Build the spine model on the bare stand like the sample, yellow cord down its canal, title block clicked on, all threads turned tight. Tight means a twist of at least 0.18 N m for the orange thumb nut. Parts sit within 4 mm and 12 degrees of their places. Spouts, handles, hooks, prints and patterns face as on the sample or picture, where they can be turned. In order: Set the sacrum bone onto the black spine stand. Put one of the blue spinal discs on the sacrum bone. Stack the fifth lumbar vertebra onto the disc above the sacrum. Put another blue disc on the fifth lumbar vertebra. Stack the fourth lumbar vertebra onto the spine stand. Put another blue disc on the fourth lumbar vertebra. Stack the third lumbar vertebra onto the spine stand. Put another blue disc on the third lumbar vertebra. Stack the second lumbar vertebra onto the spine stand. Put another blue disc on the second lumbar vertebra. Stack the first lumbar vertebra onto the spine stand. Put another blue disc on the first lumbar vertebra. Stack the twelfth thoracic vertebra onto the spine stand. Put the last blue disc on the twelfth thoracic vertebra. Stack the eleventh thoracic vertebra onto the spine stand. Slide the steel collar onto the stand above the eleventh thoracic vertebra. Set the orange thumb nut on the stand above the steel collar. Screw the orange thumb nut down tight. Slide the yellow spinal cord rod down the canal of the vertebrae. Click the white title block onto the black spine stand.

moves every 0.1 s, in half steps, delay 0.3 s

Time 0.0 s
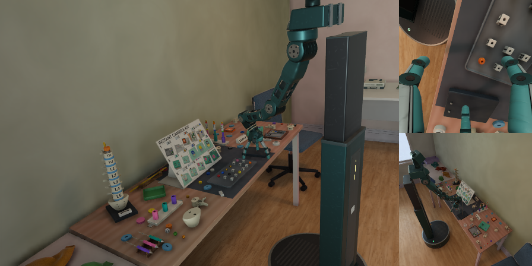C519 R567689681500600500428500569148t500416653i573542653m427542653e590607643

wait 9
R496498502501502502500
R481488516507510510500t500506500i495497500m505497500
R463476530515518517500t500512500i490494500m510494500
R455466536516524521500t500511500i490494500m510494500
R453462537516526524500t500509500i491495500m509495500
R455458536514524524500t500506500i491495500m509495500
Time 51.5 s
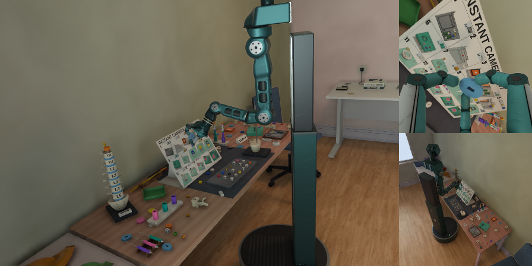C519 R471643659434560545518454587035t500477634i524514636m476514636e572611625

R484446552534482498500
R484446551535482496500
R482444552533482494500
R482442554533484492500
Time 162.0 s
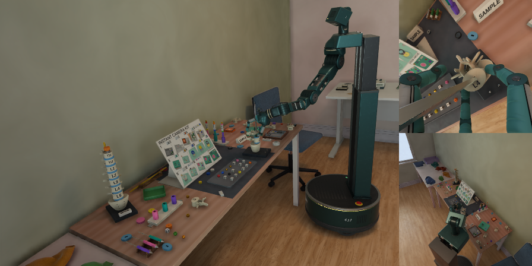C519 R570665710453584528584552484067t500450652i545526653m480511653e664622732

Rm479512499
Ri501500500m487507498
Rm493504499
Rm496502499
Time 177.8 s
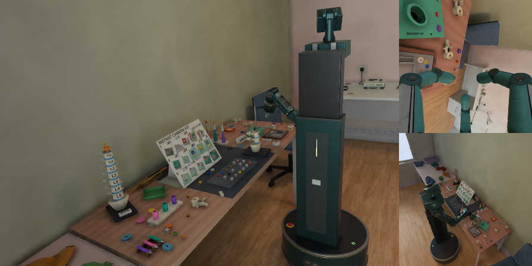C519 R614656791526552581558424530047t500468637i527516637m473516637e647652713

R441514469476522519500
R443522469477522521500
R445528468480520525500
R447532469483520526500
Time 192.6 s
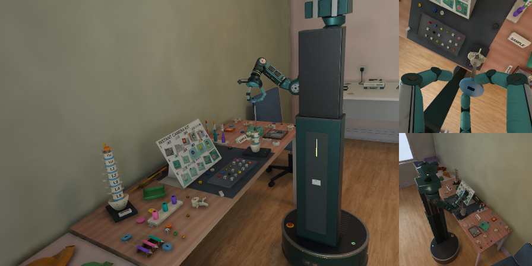C519 R571614710487598484561520576044t500464641i524514637m476514637e638598707

hold
hold
R500512500
R500524500
R501524502
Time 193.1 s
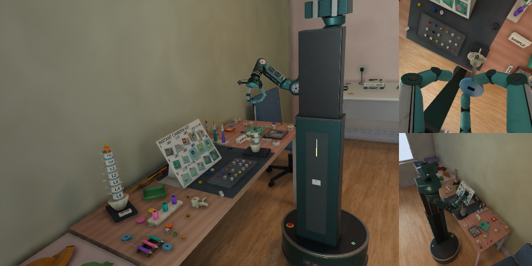C519 R571615710487598484561520576044t500464641i524514637m476514637e639598706

R501518502
R502510499
R502506499
R500502500
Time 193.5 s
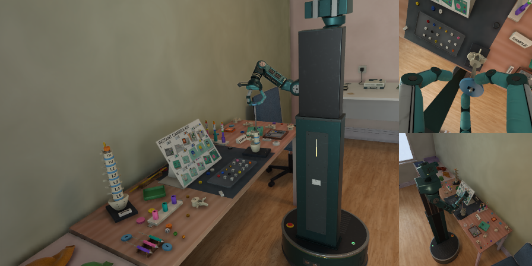C519 R571619710487598484561520576044t500464641i524514637m476514637e640599706

R498502501
R500504500
R502504499
hold
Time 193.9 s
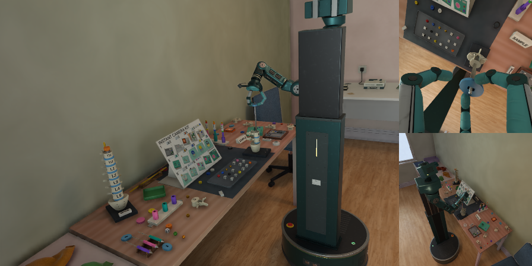C519 R571621710487598484561520576044t500464641i524514637m476514637e641599705

R500502500
hold
hold
R500500500
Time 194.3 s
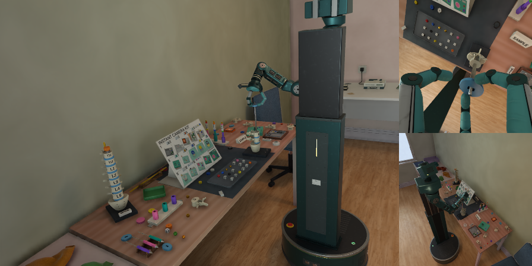C519 R572621710487598484561520576044t500464641i524514637m476514637e641599705

hold
R500502500
R500508500507500494500
R499516498513500488500
R497518497518500484500
R498518499520500484500
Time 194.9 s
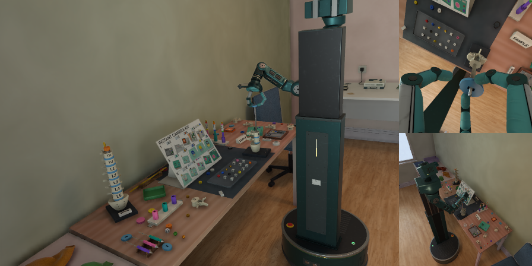C519 R571622711487598485561520576044t500464641i524514637m476514637e641600705

R499518498520500484500
R499518498520500484500
R499518498522500483500
R499518498522498483500
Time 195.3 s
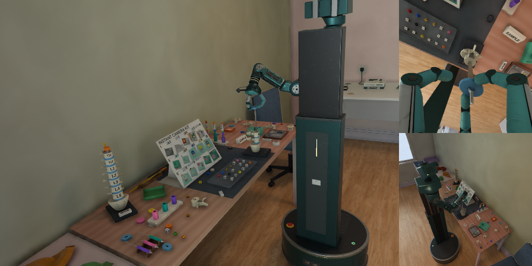C519 R571626711499600497563503578044t500464641i524514637m476514637e638598703

R499518498520498484500
R499518498520500484500
R499518498520500484500
R499520498522500483500
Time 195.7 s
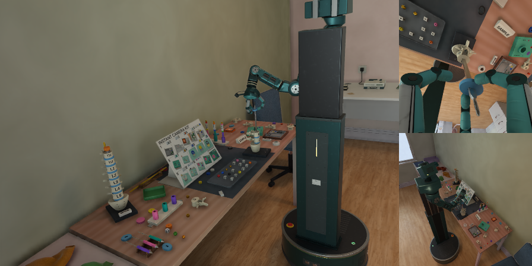C519 R572630711511599513561483577044t500464641i524514637m476514637e634597699

R499520498522500483500
R499520498521500486500
R498524499519500486500
R500534500515500487500
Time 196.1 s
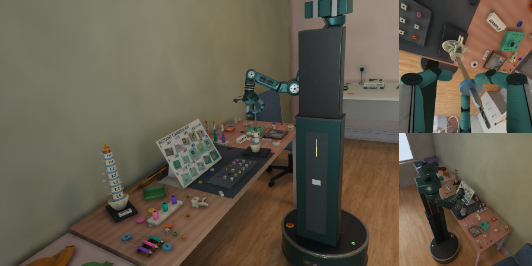C519 R572633711521594525559467574044t500464641i524514637m476514637e631595696

R500552500508500493500
R500568500
R499578498
R499578498
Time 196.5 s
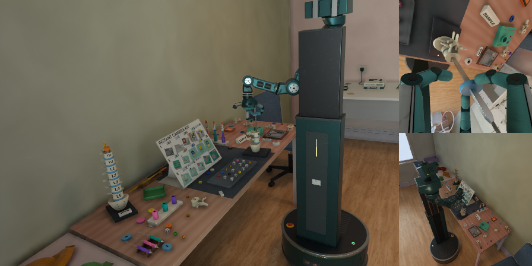C519 R572639711532587538554450568044t500464641i524514637m476514637e627594692

R499572498
R500562500
R498548501
R498536501
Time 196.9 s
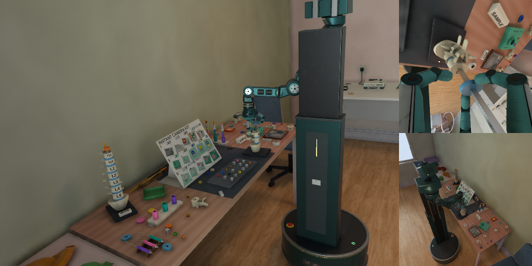C519 R572655711532586539554450568044t500464641i524514637m475514637e629595692

R499524498
R499516498
R499508498
hold
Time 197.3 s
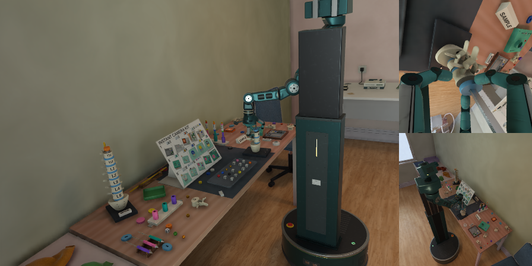C519 R572665711532587539554450568044t500464641i523514637m475514637e628594692

hold
Ri497498498m503498498
R500498500i499499500m501499500
Rt500499501i501500500m499500500
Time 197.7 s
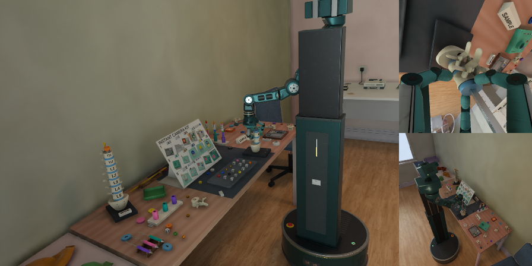C519 R572666711531587539554450568044t500464641i524514637m475514637e627594692

R500496500t500498502i501501500m499501500
R500492500i502501500m498501500
R500488500t500497504i503501500m498501500
R500480500t500495507i510506509m492505509
R502472499t500491509i510506514m491505514
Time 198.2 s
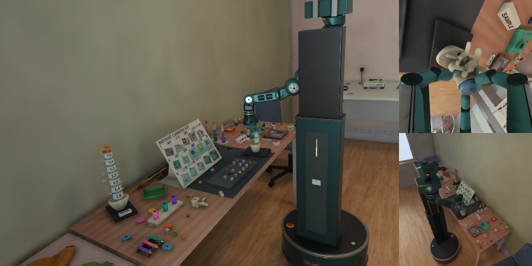C519 R572666711531587539554450568046t500463642i524514637m475515637e627594692

R502478499t500494506i508505512m492504512
Rt500499502i506503507m494503507
Rt500502500
hold
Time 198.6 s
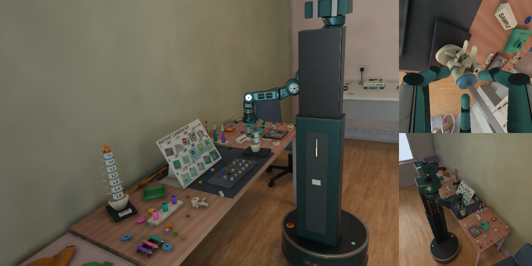C519 R572663711531587539554450568058t500459648i531518643m469518642e628594692

Rt500499500
Rt500499500
R488490495501498502500
R467476487498494507500
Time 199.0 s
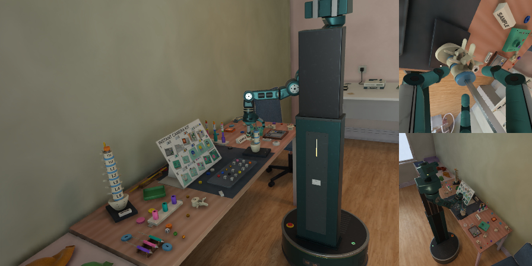C519 R572661711531587539554450568073t500456652i539522652m461522652e629594692

R443464477495492512500
R425462472492488517500
R421456477494486523500
R427448492498484528500
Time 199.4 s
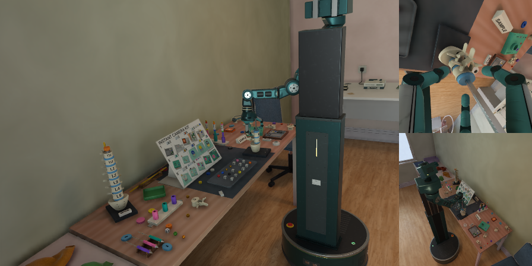C519 R569659710529587539554451569073t500455652i539523653m461522652e627593691

R438440510498484530500
R451436525501484531500
R457432531503486530500
R459434533503486530500
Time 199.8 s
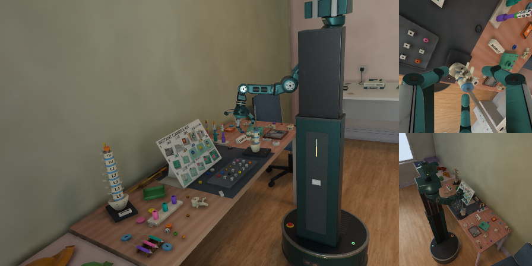C519 R551648706509592538553464576073t500455652i539523653m461522652e622589691

R458434533503484530500
R458434533503484530500
R459436533503486530500
R463438531502488529500
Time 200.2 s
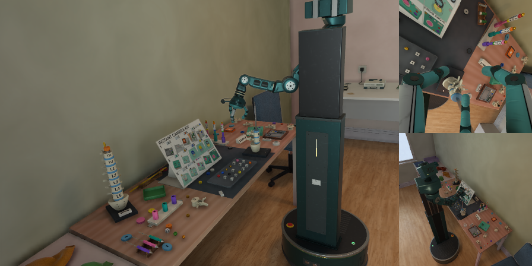C519 R541634712484591538552475582073t500455652i539523653m461522652e623590693

R473454522502490520500
hold
R496496501
hold
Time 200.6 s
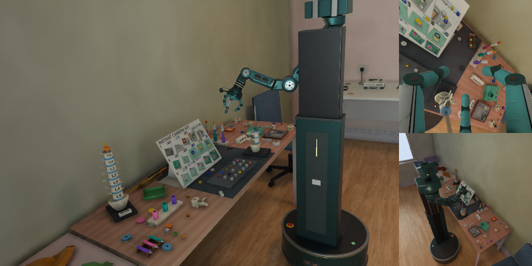C519 R533621719462585537548483586073t500455652i539523653m461522652e624590697

hold
Rt500493500i504503500m503498501
hold
Rm503498501
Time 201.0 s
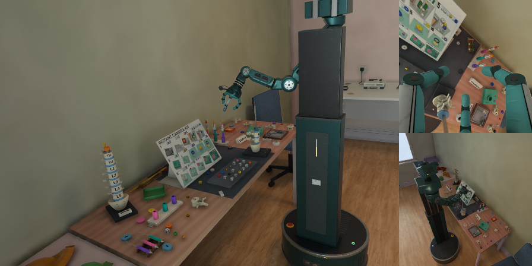C519 R532620719460584537547484587073t500455652i539523653m461522652e624590698

Rm504498500
Rm504497500
Rm504497500
Rm504498500
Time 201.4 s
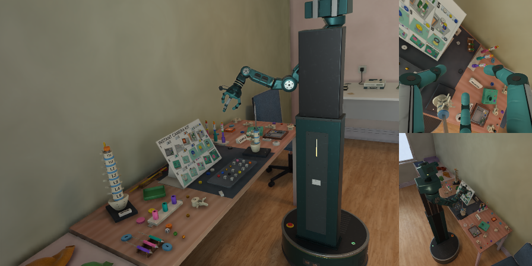C519 R532620719460584537547484587078t500449652i543525653m464521653e624590698

Rm504497500
Rm504497500
Rm504497500
Rm505497499
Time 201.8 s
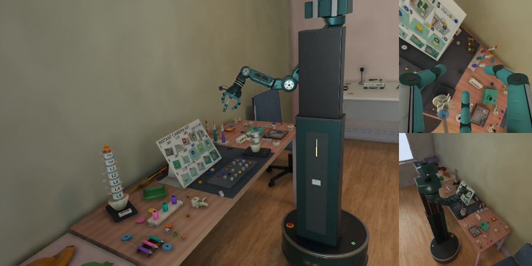C519 R532620719460584537547484587075t500448652i543525652m469518653e624590698

Rm505497499
Rm504497499
B496500501
B488500504
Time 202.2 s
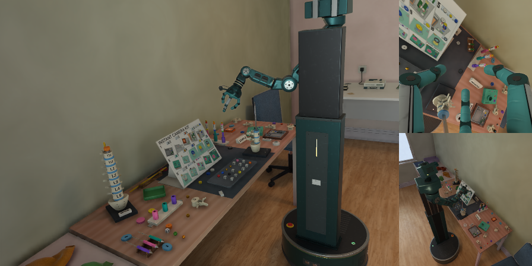C519 R532620719460584537547484587071t500448652i543525652m474515653e624590698

B478500507
B468500511
B459499514
B451499516
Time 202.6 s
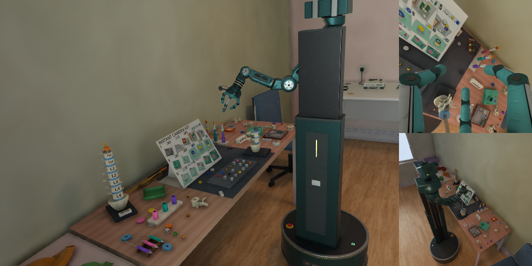C519 R531620718460584536547484587068t500448652i543525652m477513652e622590697

B445499517
B439499518
B435499521
B430499521
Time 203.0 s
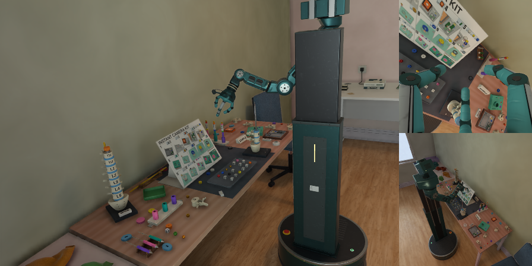C519 R518620696458584535543484589068t500448652i543525652m478513652e613590682

B428499522
B426498524
B427498524
B428498522
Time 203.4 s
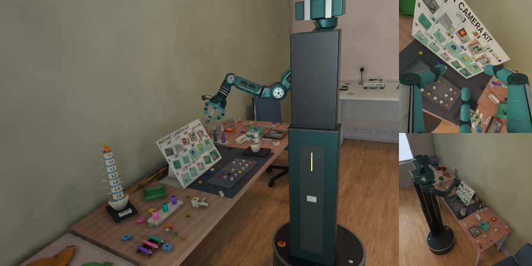C519 R502620665457584532538484591068t500448652i543525652m478513652e597590657

R502498500 B431499520
R502498502500500502500 B434499520
B439499519
R502500502 B446499518
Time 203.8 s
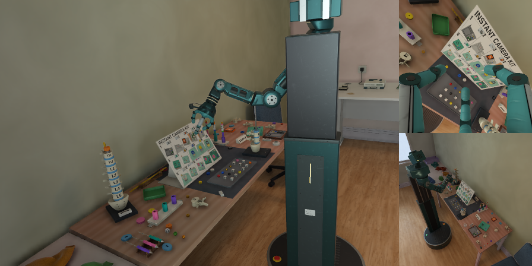C519 R486620627455584530531484594068t500448652i543525652m478513652e582590626

B453499515
B461499512
B470499509
B479500506
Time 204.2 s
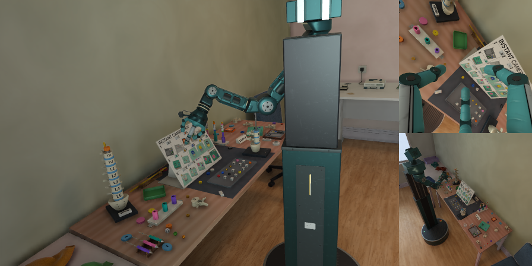C519 R474620597452584527526484595068t500448652i543525652m478513652e570590600

B488500502
hold
hold
hold
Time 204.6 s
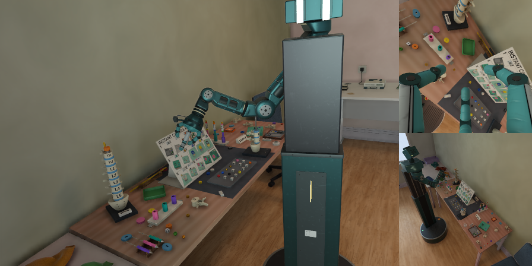C519 R470620583452584526524484596068t500448652i543525652m478513652e565590586

hold
hold
hold
R500502498
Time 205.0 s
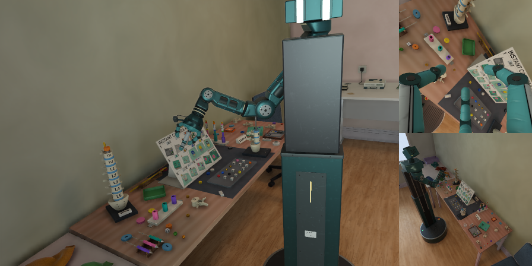C519 R470619583452584526524484596068t500448652i543525652m478513652e565590585

R500508502e500508500
R502520502e500520500
R500530502e500532500
R500540500e500540500
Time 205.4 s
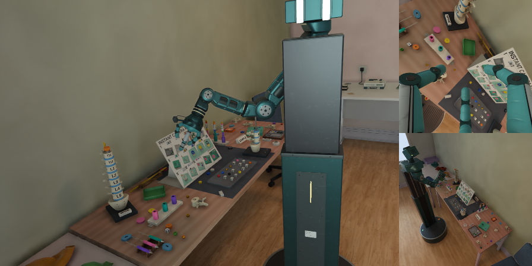C519 R470620583452584526524484596068t500448652i543525652m478513652e565590585

R500548498e502544500
R500552498e502544500
R500546500e500542500
R500542502e500544500
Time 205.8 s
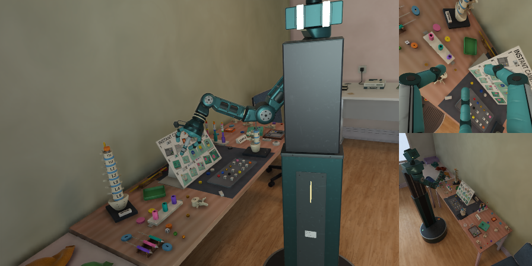C519 R470627583452584526524484596068t500448652i543525652m478513652e565596585

R500544500e500544500
R500544500e500544500
R500544500e500544500
R502544500e500544500
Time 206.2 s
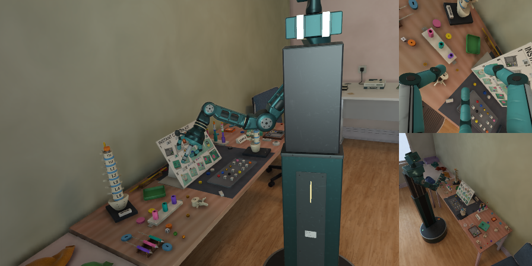C519 R470637583452584526524484596068t500448652i543525652m478513652e565605585

R502542500e500544500
R500542500e500542500
R500540500e498542500
R500540500e500542500
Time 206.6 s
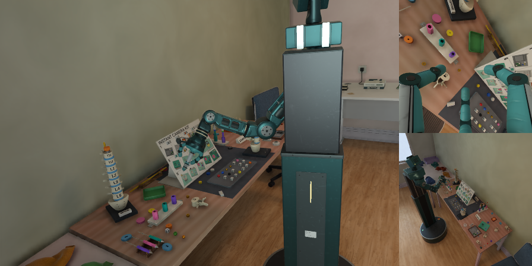C519 R470646583452584526524484596068t500448652i543525652m478513652e565614585

R500540500e500542500
R500542500e500542500
R500544500e500542500
R500542500e500542500
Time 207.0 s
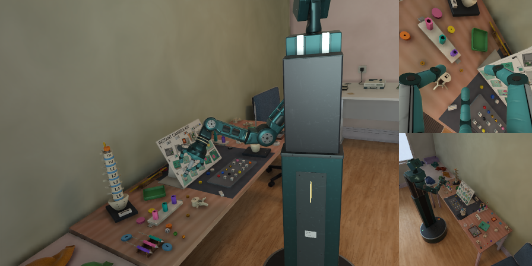C519 R470655583452584526524484596068t500448652i543525652m478513652e565623585

R500542500e500542500
R500540500e500542500
R500538500e500542500
R500532500e498542500
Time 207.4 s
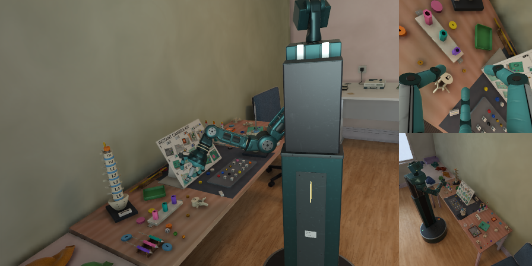C519 R470664583452584526524484596068t500448652i543525652m478513652e565632585

R500522500e498532500
R500510500e498516500
hold
hold
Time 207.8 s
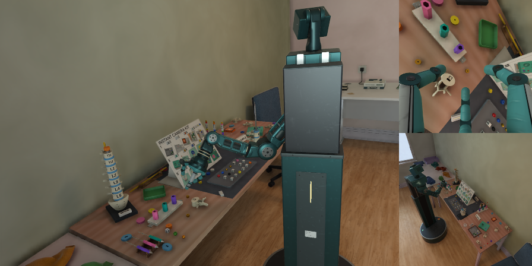C519 R470671583452584526524484596068t500448652i543525652m478513652e565640585

R512540502
R520576503500502498500
R520594503
R512584504
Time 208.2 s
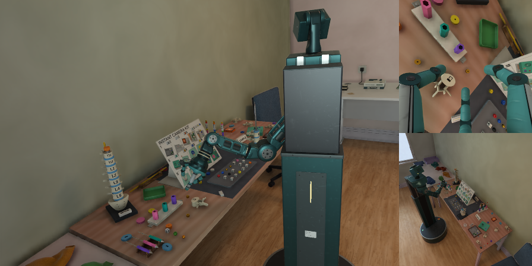C519 R470672583451583526524484596068t500448652i543525652m478513652e564642585

R508570502
R504552500
R500536500
R500526500
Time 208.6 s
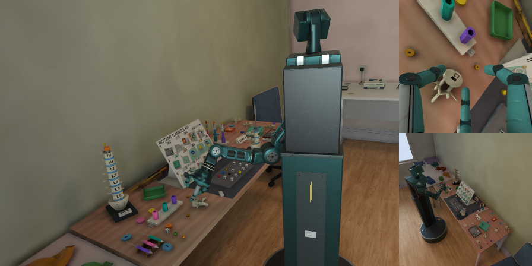C519 R473690584453584526525484596068t500448652i543525652m478513652e570647586

R500514500
hold
hold
hold
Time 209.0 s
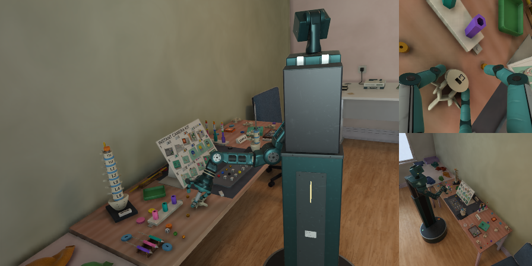C519 R474697584453584526525484596068t500448652i543525652m478513652e571648586

Rt500507500m505497500
hold
hold
Rt500505500m505497500
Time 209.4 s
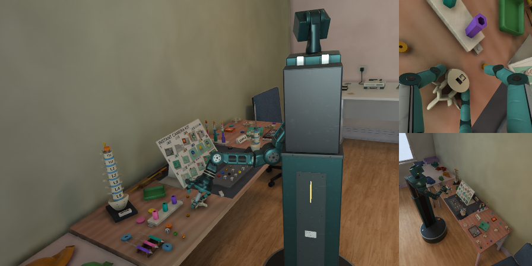C519 R474697584453584526525484596068t500449652i543525652m478513652e571648586

Rt500508500m507496499
Rt500510500m509495498
Rt500512499m511494496
Rt500513498m512493495
Rt500514497m514492493
hold
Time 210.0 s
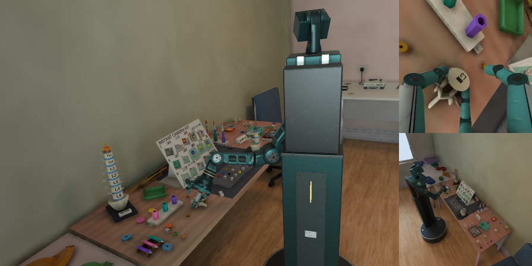C519 R474697583453584526525484596062t500454653i543525652m481511654e571648586

hold
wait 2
R498502502
hold
hold
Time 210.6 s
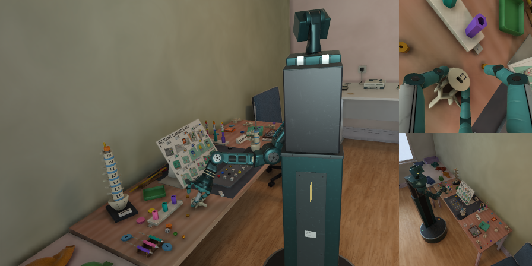C519 R474697583453584526525484596061t500455653i543525652m481511654e571648586

hold
R500480500
R500456502502500502500
R496430508506496504500
R497420518514490506500
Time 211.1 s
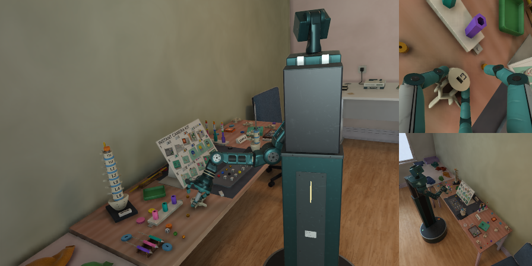C519 R473697584453584526525484596061t500455653i543525652m482511654e571647586

R495426530522484509500
R495444540528482511500
R495454542530480511500
R495454542530478509500
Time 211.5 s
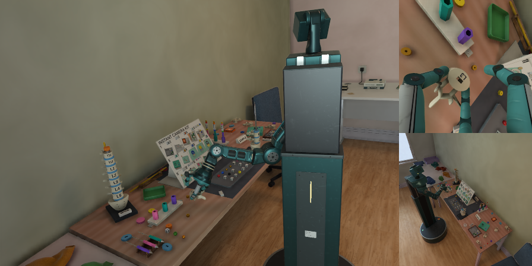C519 R473685585450582529522480596061t500455653i543525652m482511654e571647586

R495454542530478507500
R493454544530478507500
R493454544530478507500
R493454544532478507500
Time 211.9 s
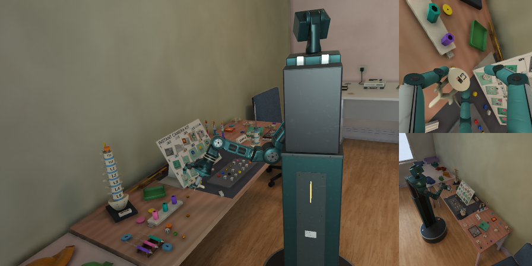C519 R472674594439571536510462592061t500455653i543525652m482511654e571648587

R493454546532478505500
R493454544530478503500
R493452546530478501500
R495452546532480499500
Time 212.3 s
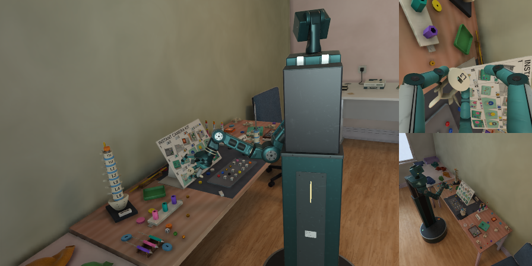C519 R470664603429559540498442582061t500455653i543525652m482511654e571647590

R493450548532478499500
R493450546530478499500
R493450548530478497500
R493450548530478495500
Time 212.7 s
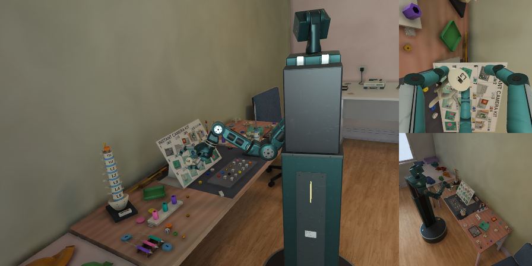C519 R469654613422549540487426566061t500455653i543525652m482511654e568645593

R494448550530476495500
R494448550530476493500
R492446552530476491500
R492446552528478491500
